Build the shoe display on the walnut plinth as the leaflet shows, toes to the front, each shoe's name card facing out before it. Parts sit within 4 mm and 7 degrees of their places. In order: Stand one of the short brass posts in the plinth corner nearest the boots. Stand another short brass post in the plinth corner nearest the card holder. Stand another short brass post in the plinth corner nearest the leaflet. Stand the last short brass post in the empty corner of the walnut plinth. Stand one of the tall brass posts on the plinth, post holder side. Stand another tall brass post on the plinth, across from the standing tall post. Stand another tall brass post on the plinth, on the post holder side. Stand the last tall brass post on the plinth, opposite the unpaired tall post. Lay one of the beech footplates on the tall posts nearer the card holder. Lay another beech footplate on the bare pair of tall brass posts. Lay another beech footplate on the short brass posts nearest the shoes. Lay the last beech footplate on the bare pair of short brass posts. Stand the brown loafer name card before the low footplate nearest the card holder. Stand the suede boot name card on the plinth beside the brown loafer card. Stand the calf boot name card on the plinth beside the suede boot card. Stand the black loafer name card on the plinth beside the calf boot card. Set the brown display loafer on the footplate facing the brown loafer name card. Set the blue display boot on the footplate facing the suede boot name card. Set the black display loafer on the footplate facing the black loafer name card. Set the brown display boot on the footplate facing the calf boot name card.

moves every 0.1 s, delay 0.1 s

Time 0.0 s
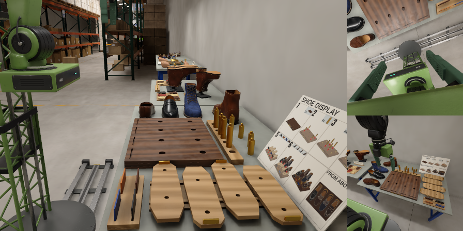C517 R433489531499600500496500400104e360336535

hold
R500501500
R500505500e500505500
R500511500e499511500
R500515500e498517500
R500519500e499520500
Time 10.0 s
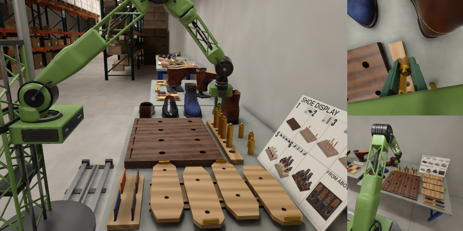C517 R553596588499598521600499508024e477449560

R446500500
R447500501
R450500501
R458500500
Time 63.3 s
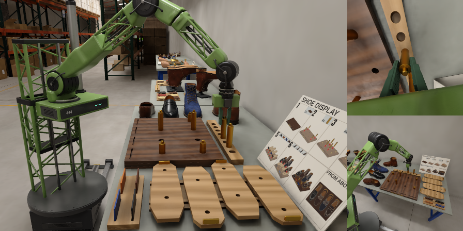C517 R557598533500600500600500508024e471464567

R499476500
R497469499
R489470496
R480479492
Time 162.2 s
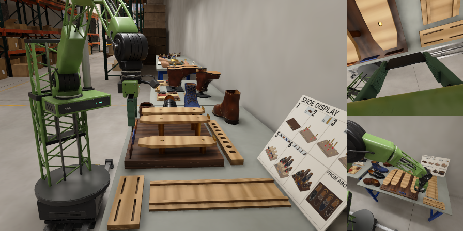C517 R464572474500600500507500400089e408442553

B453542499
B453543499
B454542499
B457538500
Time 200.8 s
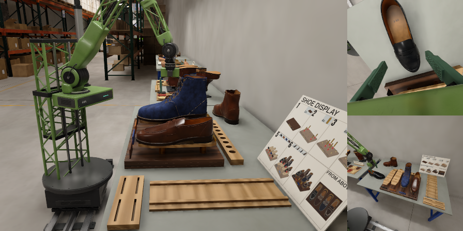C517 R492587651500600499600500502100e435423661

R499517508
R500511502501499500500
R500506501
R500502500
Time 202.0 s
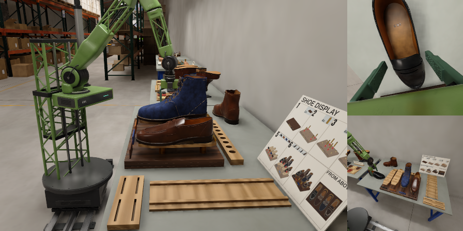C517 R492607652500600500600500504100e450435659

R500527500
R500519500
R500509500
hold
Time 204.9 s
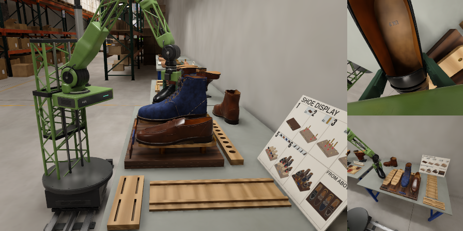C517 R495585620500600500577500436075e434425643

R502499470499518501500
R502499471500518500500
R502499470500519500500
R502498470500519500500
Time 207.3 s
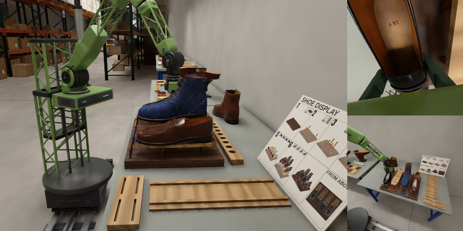C517 R498592584500600500508500400075e438437619

hold
hold
R499501500500500500525
hold
hold
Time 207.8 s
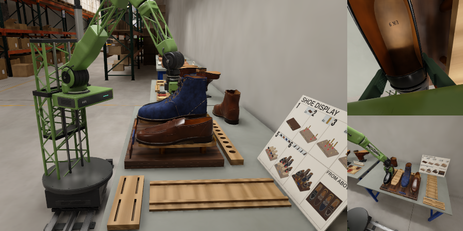C517 R498593584500600500508500400082e438437619

hold
R500499500
R500494500
R500486500
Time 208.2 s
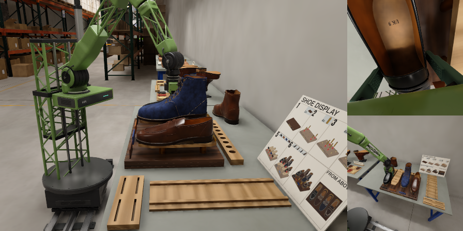C517 R498592584500600500508500400100e437436619

R500472500
R500461500
R500456500
R502460500500501500500
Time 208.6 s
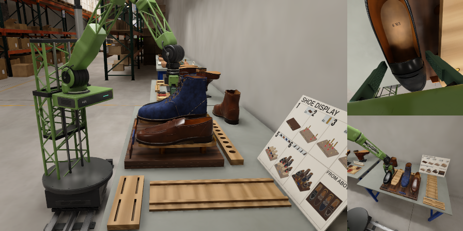C517 R498579584500600500508500400100e430429624

R505471503500503500500
R511483507500505500500
R520494512500510500500
R527499516500514500500
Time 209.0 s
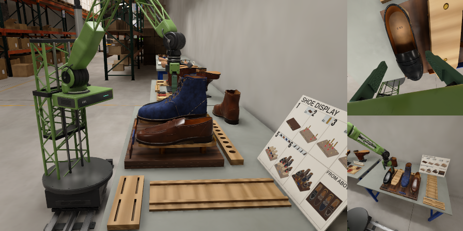C517 R501568586501600500502500400100e428426628

R533500520500517500500
R535500521500518500500
R536500522500518500500
R536500522500518500500
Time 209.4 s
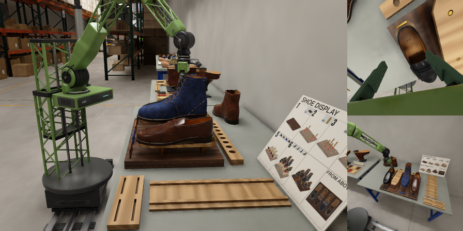C517 R515568595500600500476500403100e436430633

R536501521500519500500
R536500521500519499500
R536500522500518499500
R536500522500518500500
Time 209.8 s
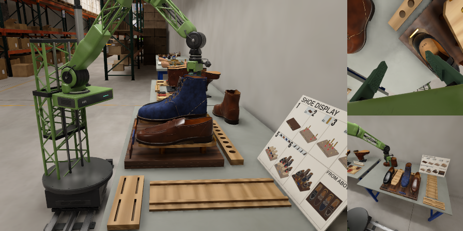C517 R531568604500600499450500413100e445436638

R536500522500518500500
R535501521501519500500
R536500522501519499500
R536501521500518499500
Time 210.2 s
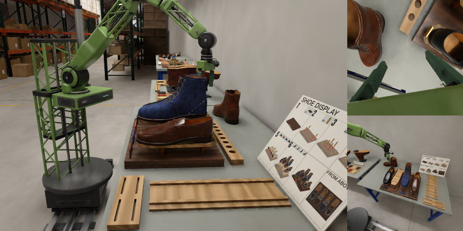C517 R548568615500600500426500433100e455443642

R536500522500518500500
R536500521500518500500
R536500521500518499500
R535501522500518499500
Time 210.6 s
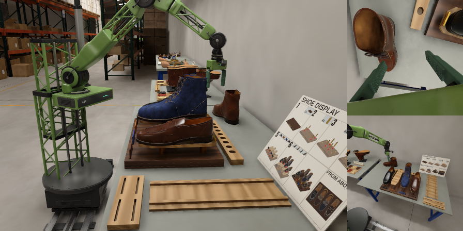C517 R562568623500600500412500453100e464451648

R534500521500518500500
R532501519500517500500
R525502514500513499500
R517504510500508499500
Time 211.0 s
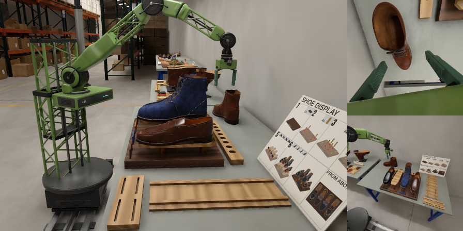C517 R577569632500600500402500479100e472460652

R508508505500504500500
R503511502
R501508500
hold
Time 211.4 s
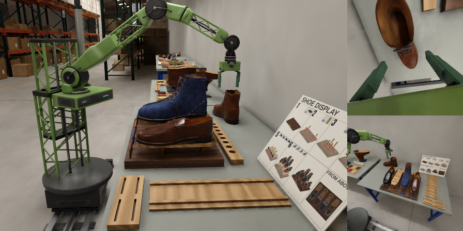C517 R579572634500600500402500482100e475463653

hold
hold
R499509500
R498519499
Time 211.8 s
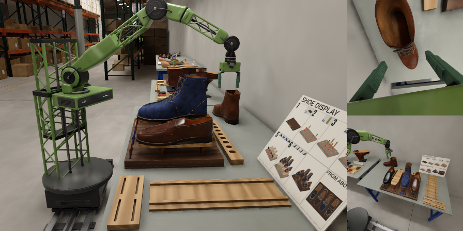C517 R579573634500600500402500482100e475464653

R499530499
R500536499
R500541500
R500540500
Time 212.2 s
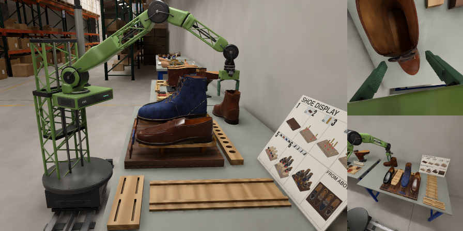C517 R579590633500600500402500482100e479470652

R500531500
R500522500
R499510500
R500503500
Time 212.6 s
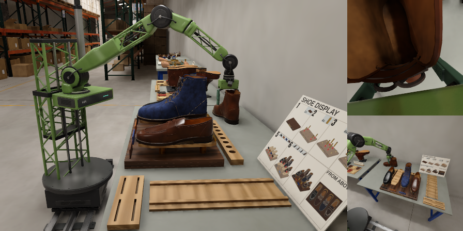C517 R579598633500600500402500482100e482474651

hold
hold
R500500500500500500466
hold
hold
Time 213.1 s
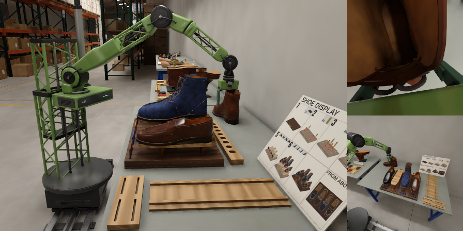C517 R579598633500600500402500482091e482474651

hold
hold
hold
R500500500
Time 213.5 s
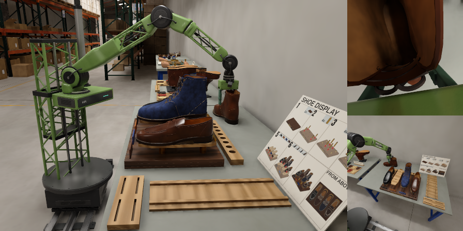C517 R579598633500600500402500482076e482474651

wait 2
R500493500
R500484500
R499468499
R496453497500498499500
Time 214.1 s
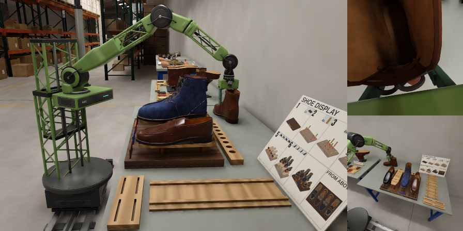C517 R579594633500600500402500482075e480471651

R490446490500495499500
R484447484500492500500
R479453478500489500500
R475455475500487500500
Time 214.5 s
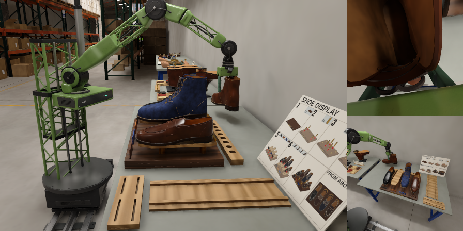C517 R574573628500600500404500473075e470458649

R472455473500487500500
R472458472500486500500
R470462471500485500500
R468466468500484500500
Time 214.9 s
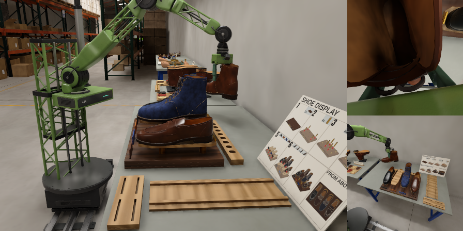C517 R562556616500600499412500453075e458445644

R465477465500483500500
R463487463500482500500
R462494462501482501500
R462496463501481501500
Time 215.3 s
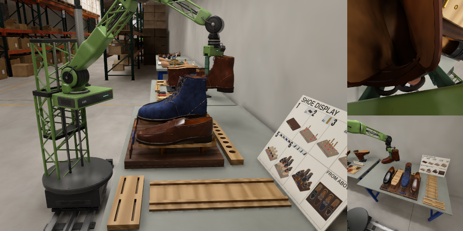C517 R547548601500600500428500431075e446437636

R462497463500481500500
R463498463500482500500
R462497463500482500500
R462498463500481500500
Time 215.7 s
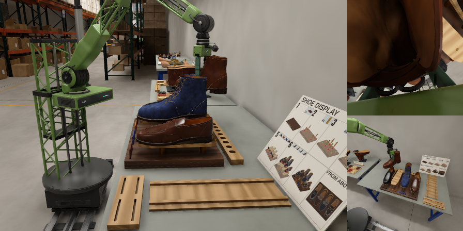C517 R531548585500600500451500413075e436432628

R462497463500481500500
R463497463500482500500
R462498463500482501500
R463498463500482501500
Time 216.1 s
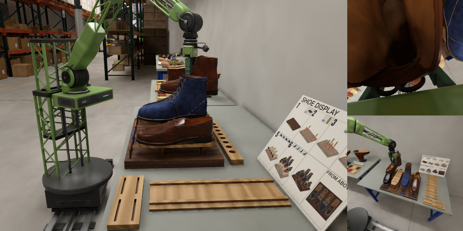C517 R514548568501600500478500403075e427428620

R465500465500483500500
R468504468500484500500
R476514477500488500500
R485524486500493501500
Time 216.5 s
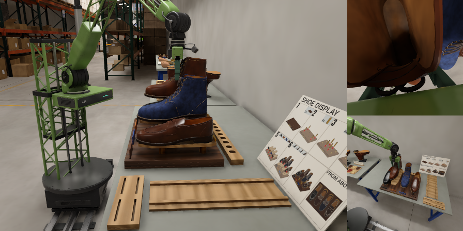C517 R500550554501600500504500400075e421427613

R493523493500497501500
R497516498
R500507501
R501501501
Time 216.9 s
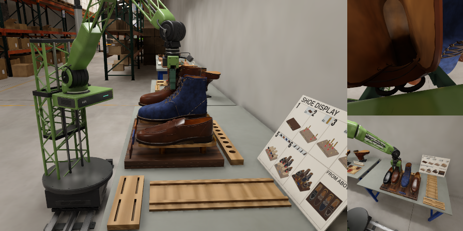C517 R497559551500600500508500400075e423430610

hold
hold
R500502500499500500500
R500505500
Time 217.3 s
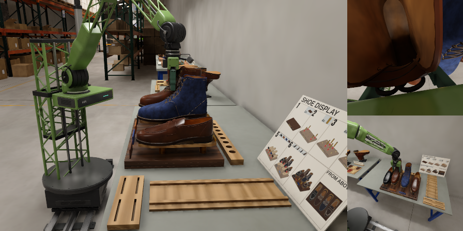C517 R497560551500600500508500400075e423430610

R500507500
R499506500
R499504501
R500502501
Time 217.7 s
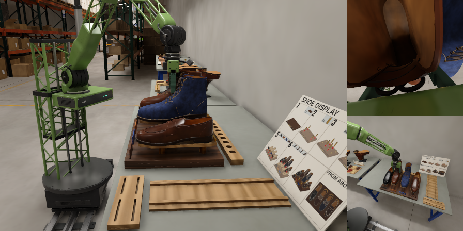C517 R497564551500600499508499400075e424432609

hold
hold
hold
R500501500500500499525
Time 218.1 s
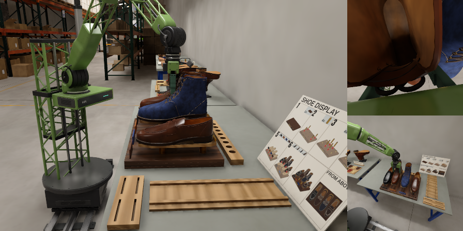C517 R497564551500600499508499400075e424432609

hold
hold
hold
hold
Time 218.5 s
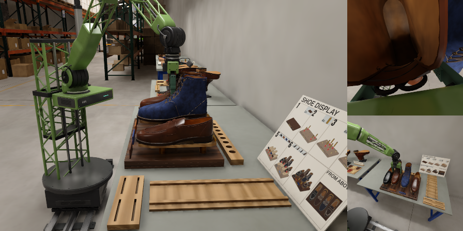C517 R497564551501600499508499400100e424432609

hold
R500497500
R500492500
R500482500
R500471500
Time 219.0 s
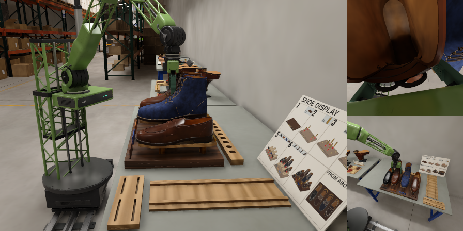C517 R497562551501600499508499400100e423430610

R499461500
R500455500
R499452501
R498451502
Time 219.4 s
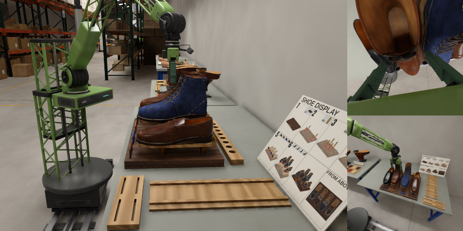C517 R497545551501600499508499400100e417424615

R493453505
R487456511
R479462517
R471472523
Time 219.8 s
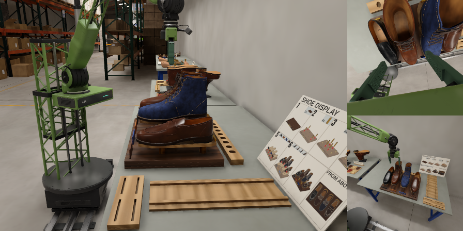C517 R493525555501600499508499400100e407416622

R469484525
R471493523
R478500518501500501500
R485503511
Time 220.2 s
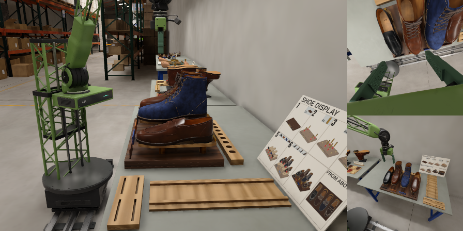C517 R481519565501600499508499400100e396409631

R493503506
R497501502
hold
R500500500
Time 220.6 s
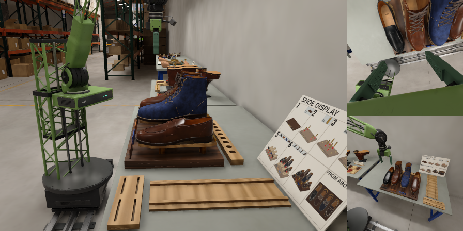C517 R478520567500600500508500400100e395408632

hold
hold
hold
hold
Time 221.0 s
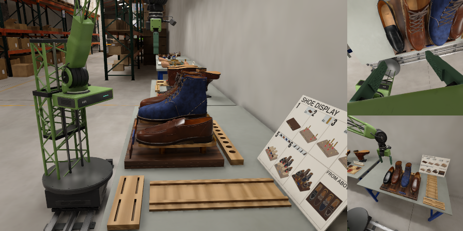C517 R478520567500600500508500400100e395408632

hold
hold
hold
hold
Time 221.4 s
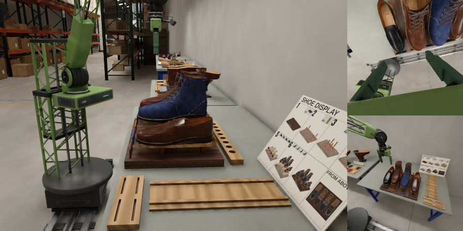C517 R478520567500600500508500400100e395408632

done
